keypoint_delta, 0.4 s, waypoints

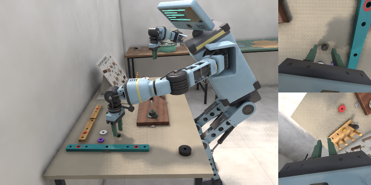R 104 406 1713, 0 100 -1, -55 -1 -84, 20. L -152 588 910, 0 100 0, -39 0 -92, 46. Base. Camera 617, -3 38 92, 100 7 0

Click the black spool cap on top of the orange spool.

R500500500 L500513501 B500500500
